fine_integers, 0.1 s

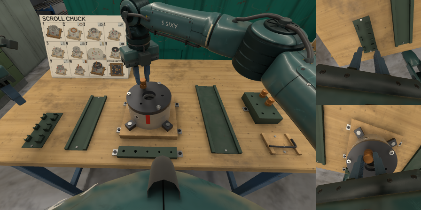R 520 69 1024, -1 0 -100, 51 -86 0, 24. L 409 443 1027, 1 0 -100, -49 -87 -1, 29. Base. Head 2 47. Camera 109 2 1331, 68 2 -73, 3 -100 0
52039,6871,102363,30311,8247,-159,2408,40874,44340,102720,-30334,7962,-185,2873,0,0,0,280,8201

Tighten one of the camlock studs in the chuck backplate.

52050,6863,102375,31293,2448,-170,1267,40883,44333,102738,-30335,7963,-185,2873,1,3,0,290,8201
